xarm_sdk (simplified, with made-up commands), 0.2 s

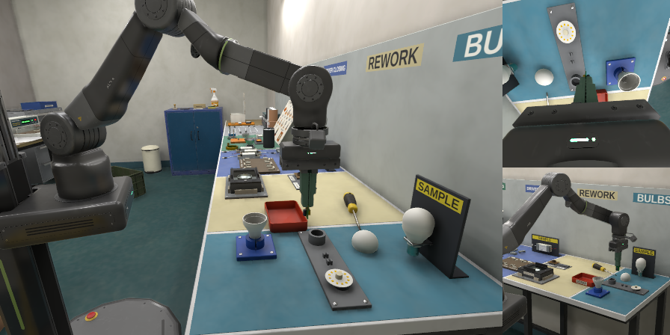R 571 -417 941, 1 0 -100, -96 29 -1, 0. Camera 309 -865 1169, 29 91 -29, 95 -31 -2
arm.set_servo_cartesian([570.5, -416.9, 941.4, -179.6, -0.1, -107.0])
arm.set_gripper_position(2)

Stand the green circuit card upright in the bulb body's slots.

arm.set_servo_cartesian([527.1, -383.4, 941.6, -179.9, -0.5, -105.5])
